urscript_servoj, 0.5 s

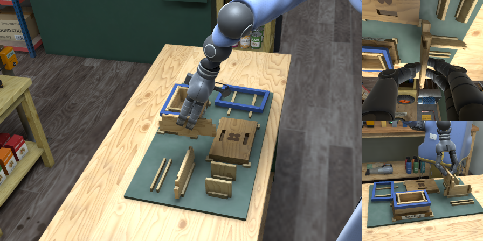R joints 119 9 -94 108 -69 10 65, 665 229 189, 25 26 -93, -63 78 5, 6, tips 0 -13 176, 15 14 178, -15 15 177. Torso joints 482. Base. Camera -163 812 993, 65 -44 -62, -60 -79 -7
servoj([2.0754, 0.1655, -1.6423, 1.8807, -1.2044, 0.1670, 1.1318])
rq_move(246)
set_thumb([0.000, -0.013, 0.176])
set_index([0.015, 0.014, 0.178])
set_middle([-0.015, 0.015, 0.177])
set_torso([0.482])
set_base([0.000, 0.000, 0.0000])

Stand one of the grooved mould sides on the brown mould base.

servoj([2.2512, 0.1101, -1.8057, 1.9388, -1.2237, 0.2106, 1.8318])
rq_move(255)
set_thumb([0.000, 0.012, 0.163])
set_index([0.015, -0.006, 0.168])
set_middle([-0.015, -0.005, 0.169])
set_base([0.000, 0.000, -0.0004])
